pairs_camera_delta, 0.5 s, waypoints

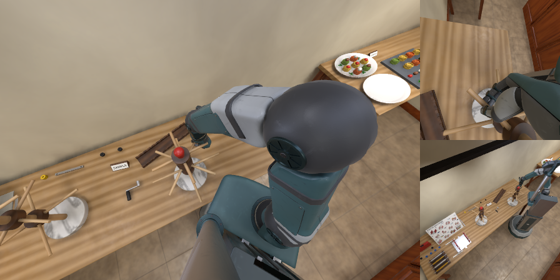R -72 12 701, -57 14 81, 74 51 43, 6, tips 16 37 124, 23 58 125, 8 57 125. Base. Camera 1737, 0 -43 -90

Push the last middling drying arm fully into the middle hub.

position x=-2 y=-2 z=-1 rotation rx=+0.0 ry=-0.8 rz=-1.8 grip=+5 thumb thumb_x=+0 thumb_y=-4 thumb_z=+1 index index_x=+0 index_y=+3 index_z=+0 middle middle_x=+0 middle_y=+3 middle_z=+0 | base forward=+0 left=+0 turn_left=+0.0
